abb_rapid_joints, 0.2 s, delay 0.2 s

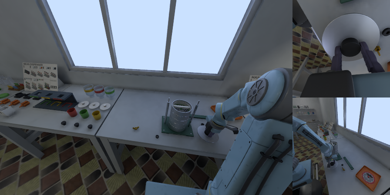R joints 18 16 -5 126 -9 45 -124, 412 -140 69, 0 0 -100, 100 -3 0, 39. Torso joints 379. Camera 27 195 601, 79 10 -60, 12 -99 0
MoveAbsJ [17.9,15.7,-4.5,125.9,-9.4,44.6,-123.9], vmax, fine, tool0;
g_MoveTo 38.5;
Set_torso [378.7];

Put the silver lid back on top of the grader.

MoveAbsJ [14.9,4.2,-3.1,122.5,-16.2,62.9,-124.3], vmax, fine, tool0;
g_MoveTo 0.3;
